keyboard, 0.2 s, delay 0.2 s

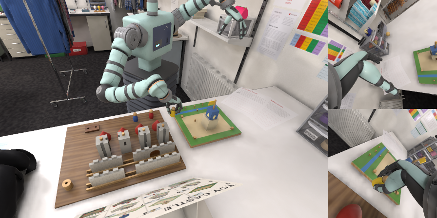R 65 526 599, -1 100 1, 95 1 32, 19, tips 13 22 104, 18 52 105, 3 54 105. L 321 213 800, 0 100 0, -82 0 57, 81, tips 13 10 103, 18 -89 104, 3 -90 105. Base. Camera 1567, 2 65 76, 100 -4 0

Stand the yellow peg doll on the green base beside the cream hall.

R> d42 f5 w2 x15
